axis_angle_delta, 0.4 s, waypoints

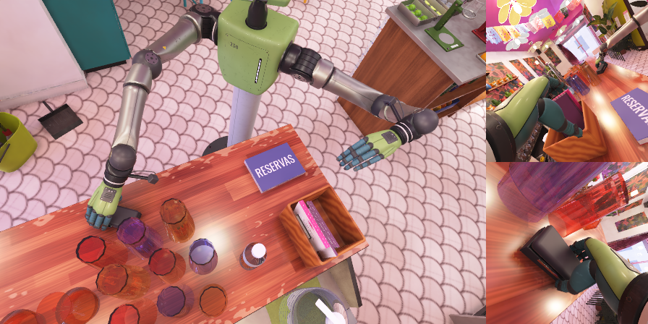R 840 -127 21, 21 -28 -94, 95 28 13, 63, tips 15 12 125, 21 94 126, 4 85 125, -13 87 122, -27 88 109. L 411 475 247, 46 -34 -82, -65 50 -57, 94, tips 15 8 124, 21 -101 125, 4 -101 125, -12 -102 122, -28 -101 104. Camera 907 285 923, -44 -11 -89, -43 89 11

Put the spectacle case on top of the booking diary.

right position: -5.7 0.6 4.8; rotation: -0.04 -0.03 1.00 4.1; gripper: 4.8; thumb: 0.1 2.9 -0.6; index: -0.1 -1.3 0.1; middle: 0.0 -1.4 -0.2; ring: 0.0 -0.2 0.0; little: 0.0 0.0 0.0
left position: 0.0 0.0 0.0; gripper: 9.5; thumb: 0.0 0.0 0.0; index: 0.0 0.0 0.0; middle: 0.0 0.0 0.1; ring: 0.0 0.0 0.0; little: 0.0 0.0 0.0
